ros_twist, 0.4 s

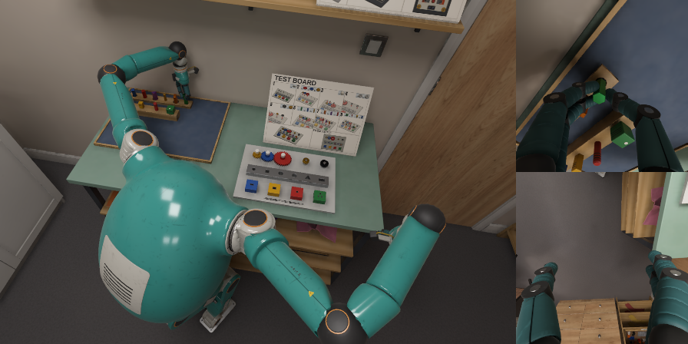R 272 -555 1013, 0 0 -100, 89 46 0, 126, tips 0 -75 146, 12 74 147, -12 74 147. L 523 503 869, 0 0 -100, -36 -93 0, 7, tips 0 12 145, 12 -12 146, -12 -13 146. Base. Camera -219 -424 1824, 50 33 -80, 60 -80 5

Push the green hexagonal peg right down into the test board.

right_twist: {linear: {x: 0.000, y: 0.000, z: 0.000}, angular: {x: 0.00, y: 0.00, z: 0.00}}
right_gripper: {position: 0.126}
right_thumb: {thumb_x: 0.000, thumb_y: 0.000, thumb_z: 0.000}
right_index: {index_x: 0.000, index_y: 0.000, index_z: 0.000}
right_middle: {middle_x: 0.000, middle_y: 0.000, middle_z: 0.000}
left_twist: {linear: {x: -0.018, y: -0.155, z: 0.109}, angular: {x: 0.00, y: -0.01, z: 0.09}}
left_gripper: {position: 0.000}
left_thumb: {thumb_x: 0.000, thumb_y: 0.000, thumb_z: 0.000}
left_index: {index_x: 0.000, index_y: 0.000, index_z: 0.000}
left_middle: {middle_x: 0.000, middle_y: 0.000, middle_z: 0.000}
cmd_vel: {linear: {x: 0.000, y: 0.000}, angular: {z: 0.000}}
